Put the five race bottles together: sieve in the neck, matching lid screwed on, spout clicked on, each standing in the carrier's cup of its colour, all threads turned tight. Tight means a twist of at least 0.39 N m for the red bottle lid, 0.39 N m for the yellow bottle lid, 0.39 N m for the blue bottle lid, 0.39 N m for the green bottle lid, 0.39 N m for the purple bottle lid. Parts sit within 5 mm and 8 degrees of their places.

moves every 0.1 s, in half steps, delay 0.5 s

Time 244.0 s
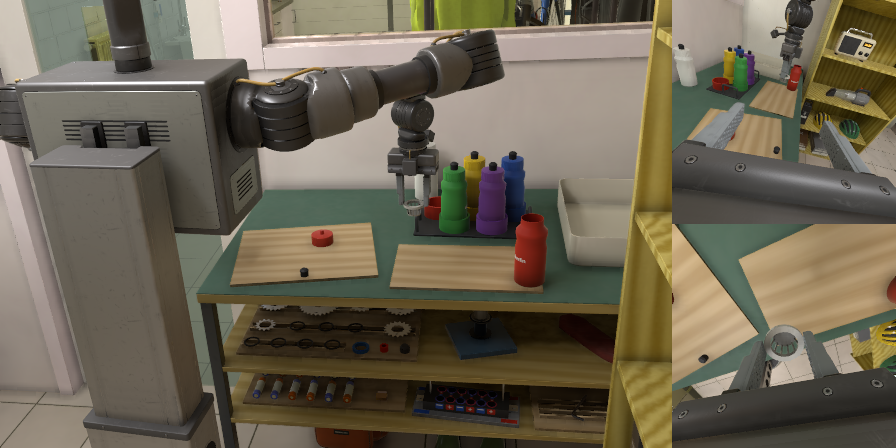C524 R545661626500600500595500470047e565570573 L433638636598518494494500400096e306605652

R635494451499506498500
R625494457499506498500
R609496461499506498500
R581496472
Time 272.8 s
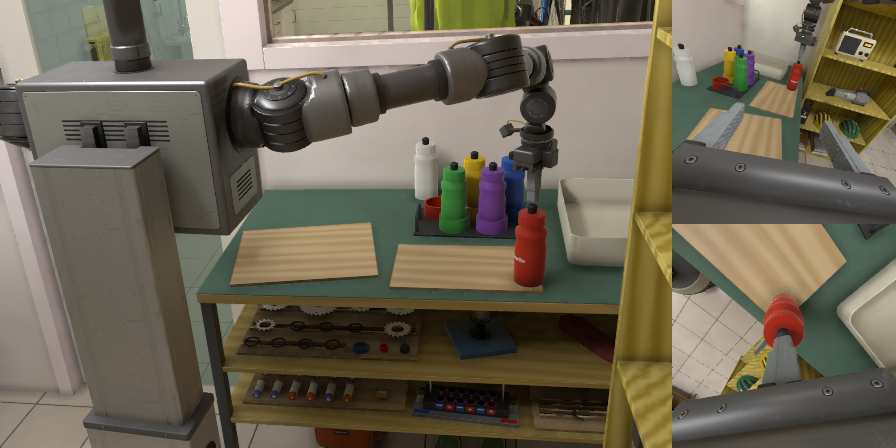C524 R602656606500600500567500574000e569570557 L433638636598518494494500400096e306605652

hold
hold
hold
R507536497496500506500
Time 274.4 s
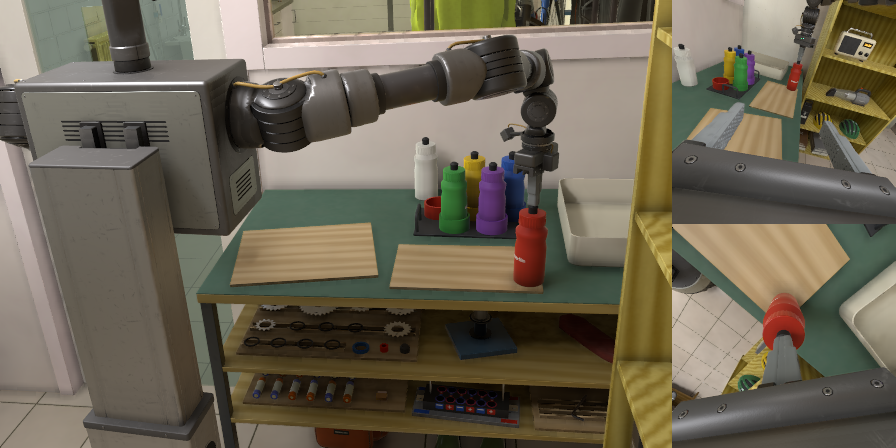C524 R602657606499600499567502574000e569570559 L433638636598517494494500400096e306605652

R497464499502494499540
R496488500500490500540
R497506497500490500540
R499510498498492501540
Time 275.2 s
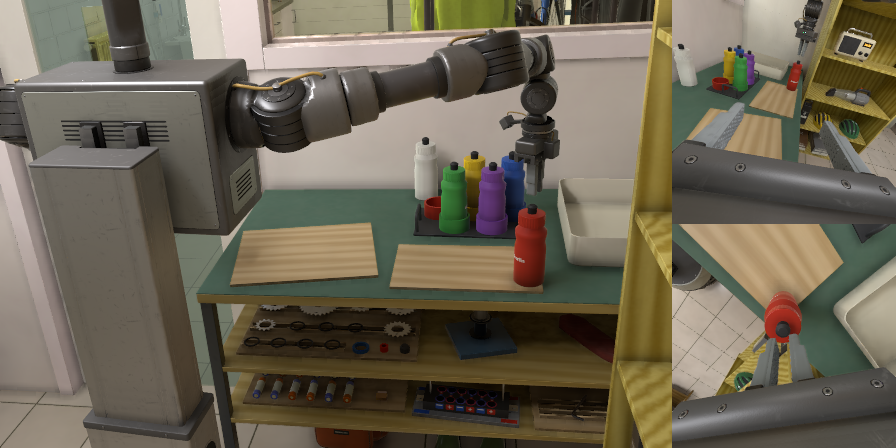C524 R602651605500600500563500577029e569567557 L433638636598518494494500400096e306605652

R498500501
hold
hold
hold
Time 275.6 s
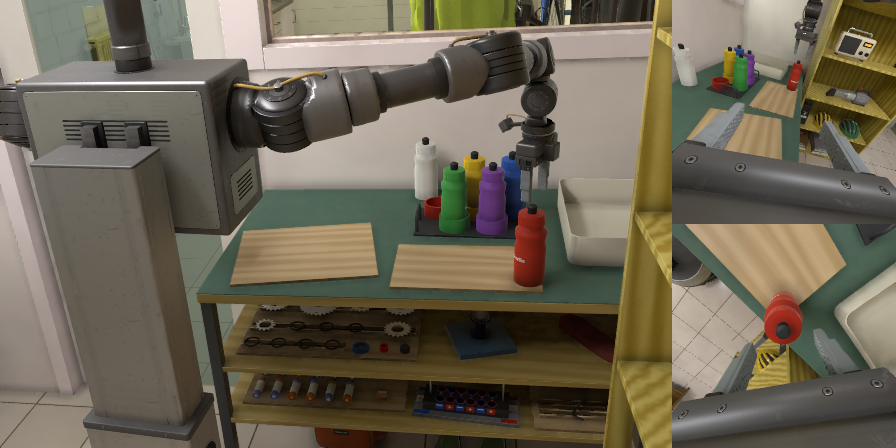C524 R602651605500600500563500578076e569567557 L433638636598518494494500400096e306605652

hold
hold
hold
hold
hold
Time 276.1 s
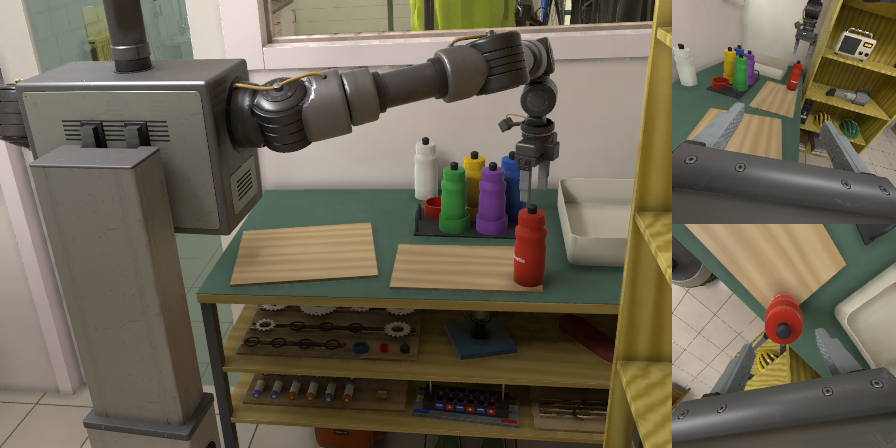C524 R602651605500600500563500578076e569567557 L433638636598518494494500400096e306605652

R498514501
R498530501
R497554499
R497568499
R500566500
R500546500503500501460
R500524500502500499460
R497512499502500499460
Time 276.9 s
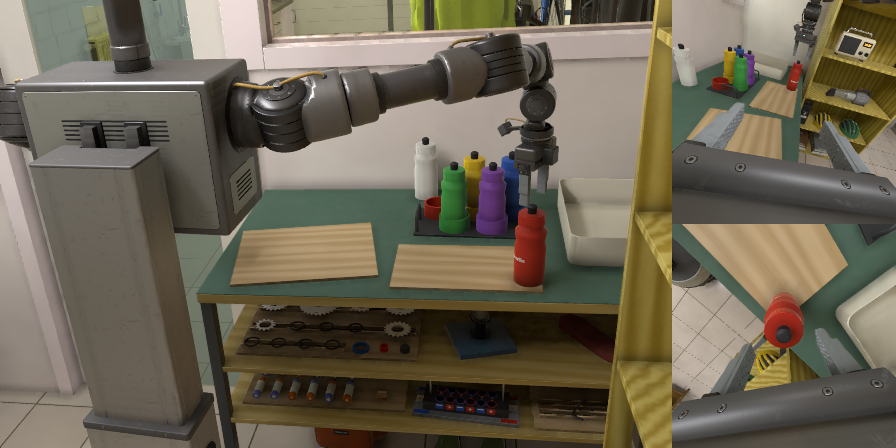C524 R602656605500600500563500578076e569569557 L433638636598518494494500400096e306605652

hold
R500500500500500500460
R500500500498500501490
R500500500498500501490
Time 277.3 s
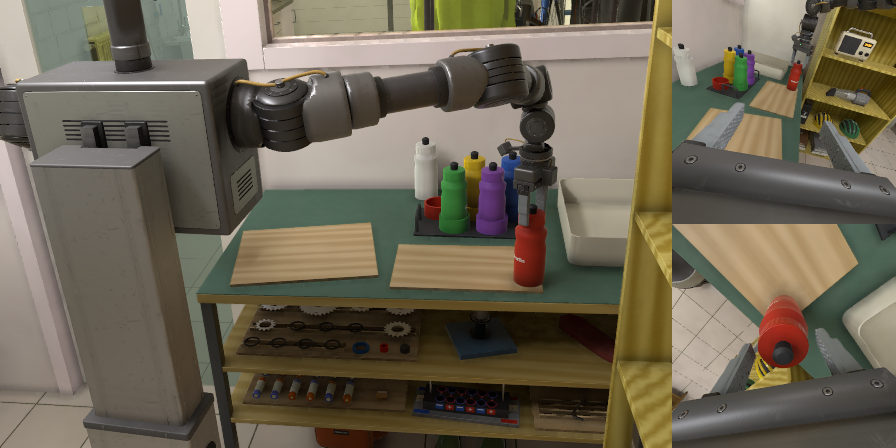C524 R602666605500600500563500578076e570574558 L433638636598518494494500400096e306605652

R499500498500500500490
R499500498
hold
hold
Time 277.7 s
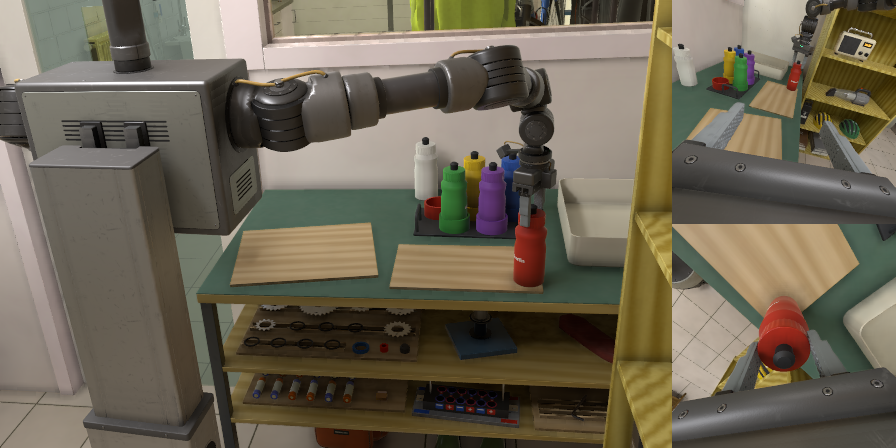C524 R602667606500600500563500578057e570574559 L433638636598518494494500400096e306605652

hold
R498486501 L512504502
R494472502500498500500 L525510503
R471456509500488500500 L550522508
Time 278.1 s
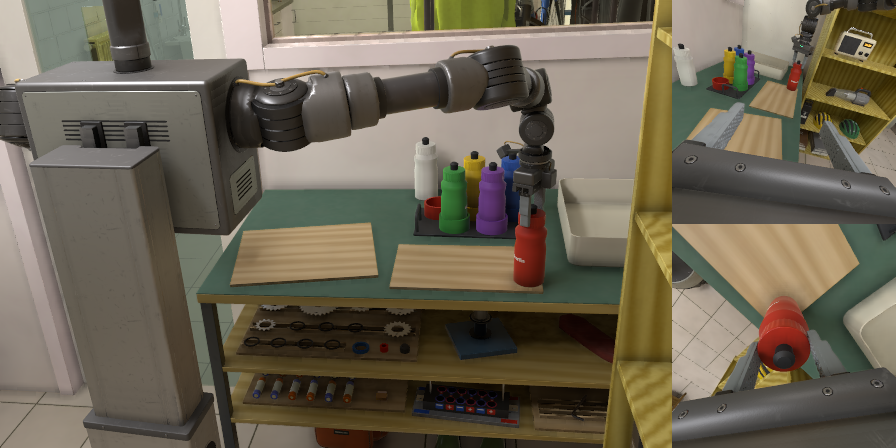C524 R602667605500600500563500578057e570574558 L433638636598518494494500400096e306605652

R443452518500476500500 L573532512
R405456531500462500500 L598544515
R382466538499452503500 L612550518e616546523
R368474541499446503500 L620552521e625544517
R365476545499444503500 L620552521500498500500e624542509
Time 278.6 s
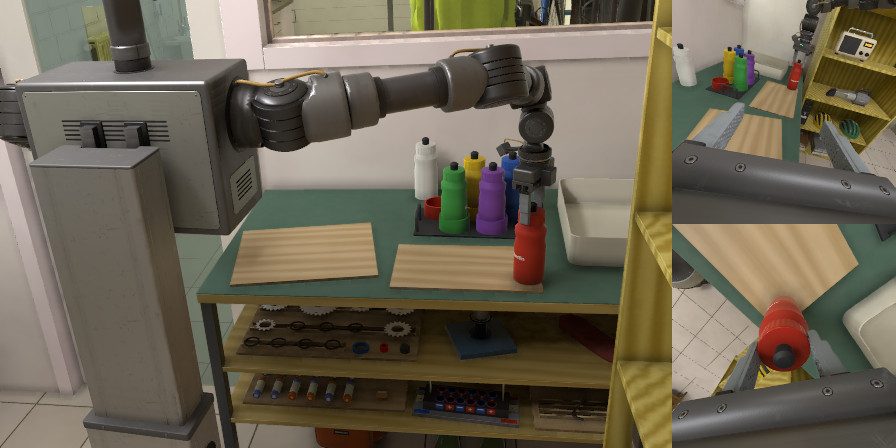C524 R601663606500600500562500579057e570572557 L436639636598518494494500400096e311607653

R364478543501444502500e488474541 L608548518e610538500
R362478543501444502500 L593542513e595530495
R362476542500446500500 L565528511
R360476544498444501500 L542518507
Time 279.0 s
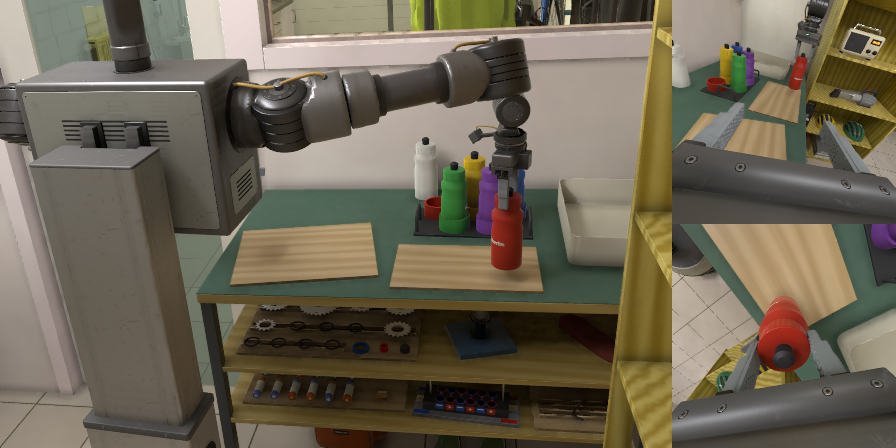C524 R583656612500600500539500592057e570568556 L455647639598517494494500400096e332615657

R362478543499444503500 L517508504
R360478544499444503500e457468588
R360478544501446502500e447466594
R362476543500444500500e437464598
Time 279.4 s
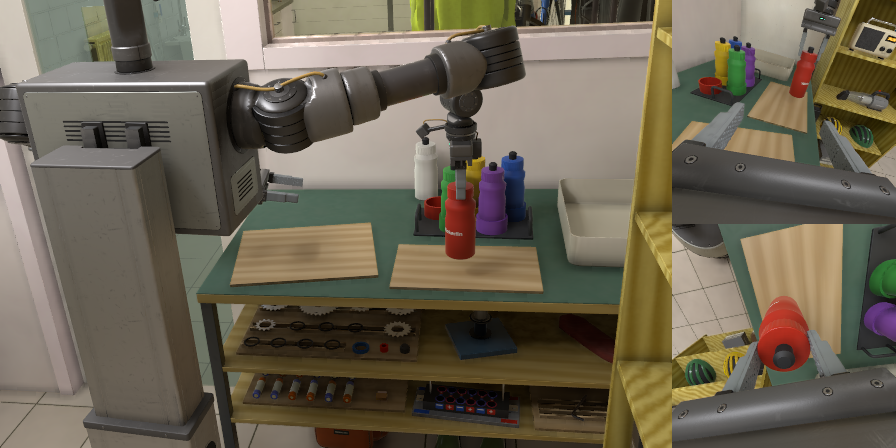C524 R558652620500600500504500600057e567563565 L476656642598517494494500400096e350621657

R362478543501444502500e430470596
R365478540499446503500e422474595
R375480538498450501500e424478586
R391482534500456500500e427478572
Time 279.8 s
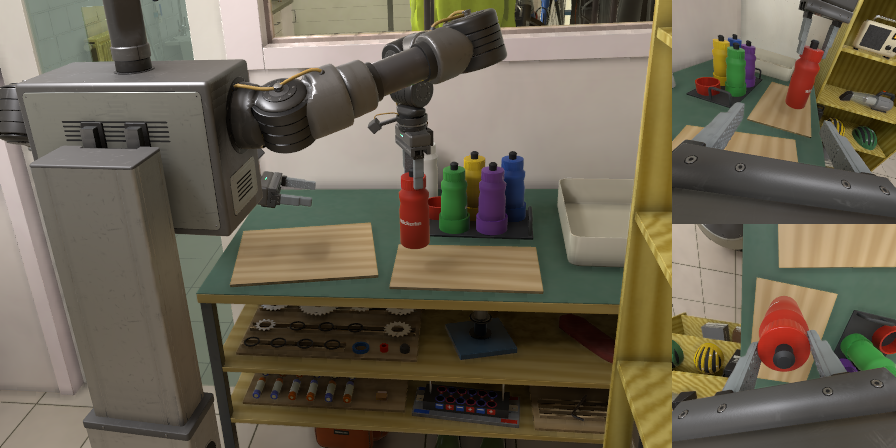C524 R532647629500600500467500595057e559557582 L479658643598517494494500400096e353622656

R422488524501468502500e443486551 L500500500
R450490515501480502500
R479494506501490502500
R494498502
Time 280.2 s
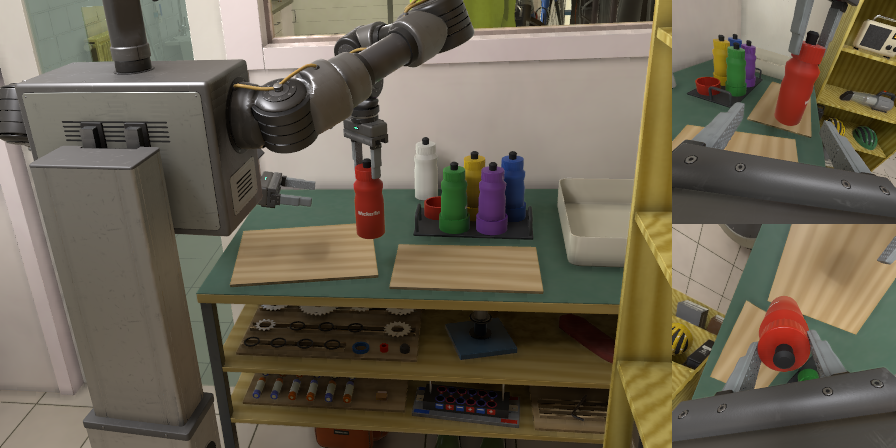C524 R506643637500600500436500577057e545552600 L479658643598517494494500400096e353622656

hold
hold
hold
hold
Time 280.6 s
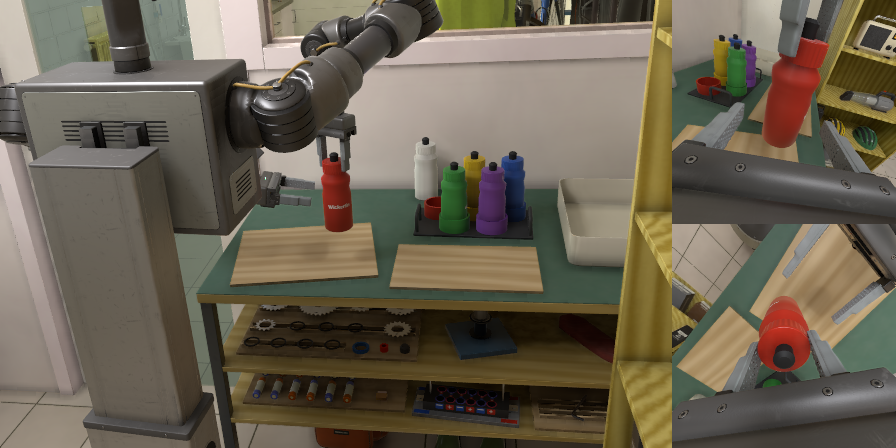C524 R492641642500600500422500562057e537550607 L479657643598517494494500400096e353622656

hold
hold
L514504499
L531506496
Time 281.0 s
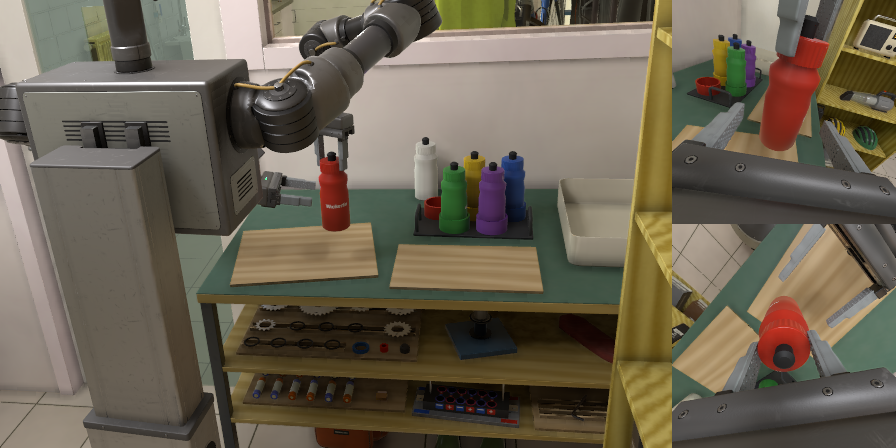C524 R492641642499600500421500562057e537550607 L479658643598517494494500400096e353622656

L558510494
L572512493
L566512493
L548510496500500500466
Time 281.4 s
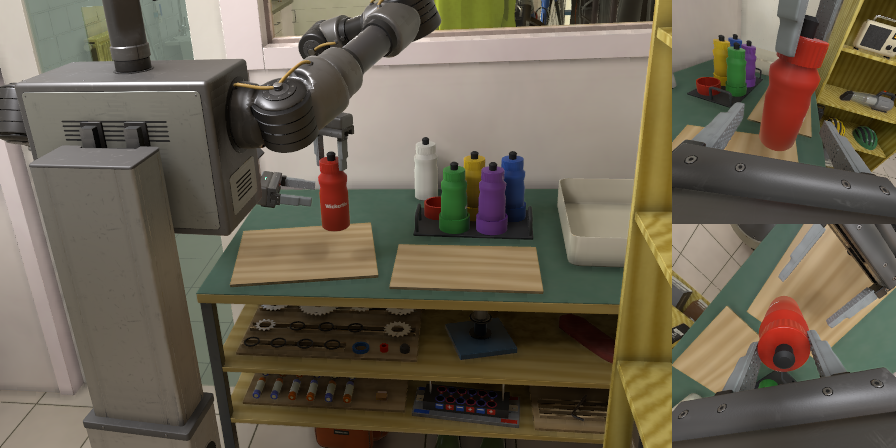C524 R491641642500600500421500562057e537550607 L479658643598517494494500400096e353622656

L523504499
L511500500
hold
hold
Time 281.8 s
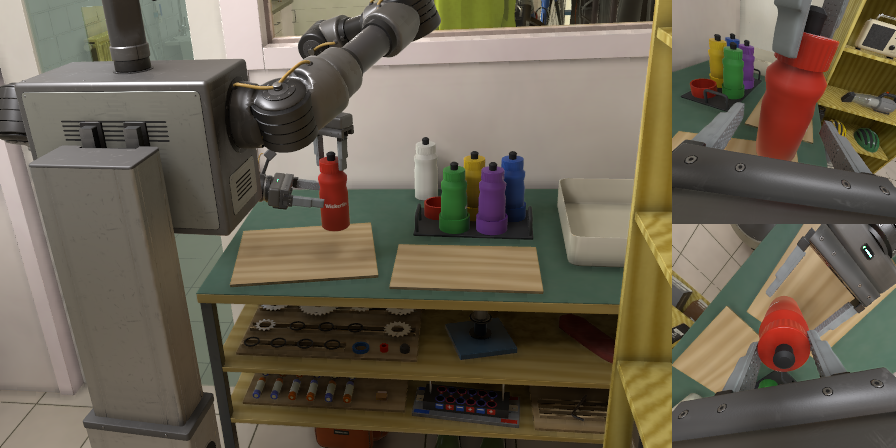C524 R491641642500600500421500562057e537550607 L490660642598517494494500400096e365625654

hold
hold
hold
hold
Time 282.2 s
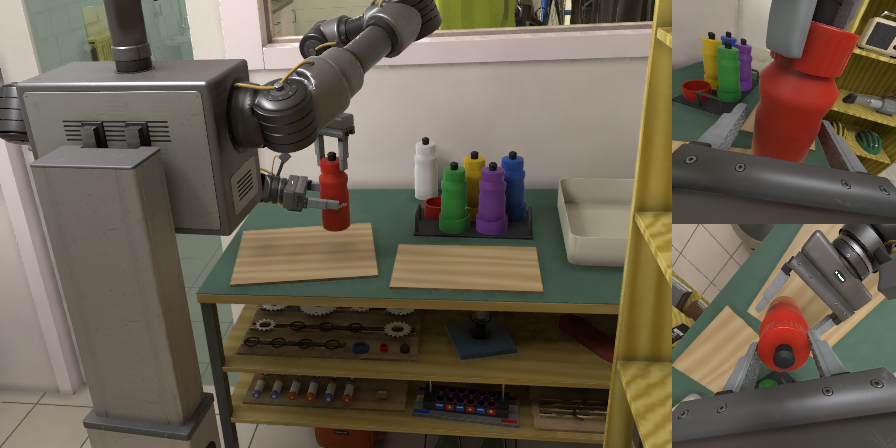C524 R492641642500600500421500562057e537550607 L495661642598517494494500400075e368626653

hold
R499500496497522499500
R499500496497550499500
R499500496497582499500e491492504
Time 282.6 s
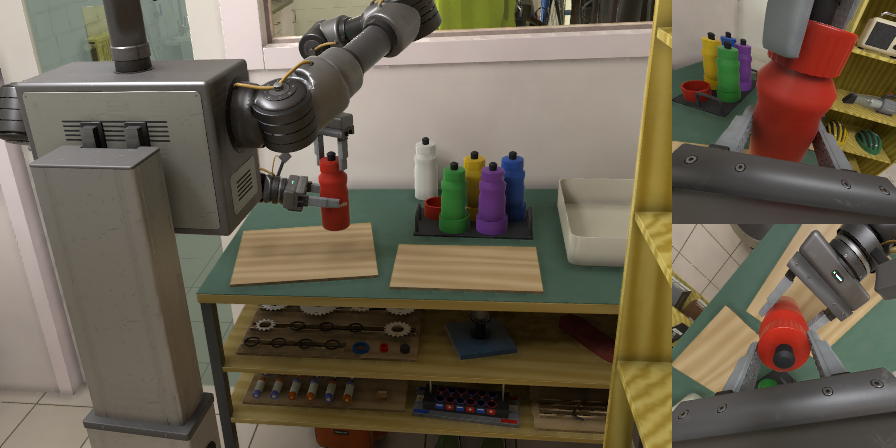C524 R492641642500600501421499562057e537550607 L495661641598517494494500400067e368626653

R499500496497606499500e490484502
R499500496497620499500
R499500496497622499500
R499502496497622499500
